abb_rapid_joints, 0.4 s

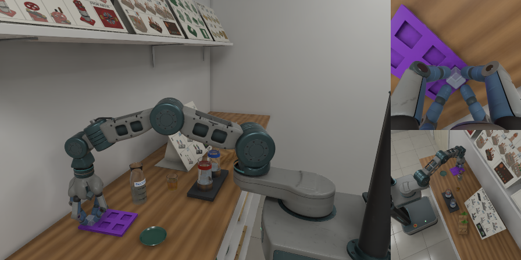R joints 6 -25 62 53 1 62 13, 736 146 35, 5 1 -100, 100 8 5, 31, tips 0 -25 157, 25 0 157, 0 25 158, -25 0 158. Torso joints 582. Base. Camera 148 696 564, 32 -90 -31, -94 -33 -2
MoveAbsJ [6.3,-24.6,62.2,52.6,1.1,62.3,12.5], vmax, fine, tool0;
g_MoveTo 31.0;
Set_thumb [0.0,-25.0,157.3];
Set_index [25.1,0.0,157.1];
Set_middle [0.0,24.9,157.6];
Set_ring [-24.6,0.0,157.5];
Set_torso [582.1];
Set_base [0.0,0.0,0.0];

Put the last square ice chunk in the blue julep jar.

MoveAbsJ [6.4,-24.7,62.5,53.0,1.0,61.4,12.6], vmax, fine, tool0;
g_MoveTo 30.9;
Set_thumb [0.0,-24.4,157.3];
Set_index [24.6,0.0,157.1];
Set_middle [0.0,25.0,157.6];
Set_ring [-24.0,0.0,157.5];
